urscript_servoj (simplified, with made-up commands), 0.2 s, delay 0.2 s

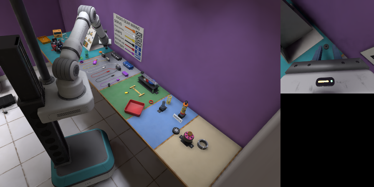R joints -59 59 83 136 13 35, 438 686 60, 24 71 -66, 95 -32 1, 34. Torso joints 532. Base. Camera 108 -852 853, 32 66 -67, 92 -38 7
servoj([-1.0220, 1.0271, 1.4493, 2.3708, 0.2307, 0.6054])
rq_move(176)
set_torso([0.532])
set_base([0.000, 0.000, 0.0000])

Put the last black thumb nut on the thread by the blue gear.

servoj([-1.0384, 1.1329, 1.3228, 2.3508, 0.2085, 0.6377])
rq_move(180)
set_base([0.000, 0.000, 0.0001])
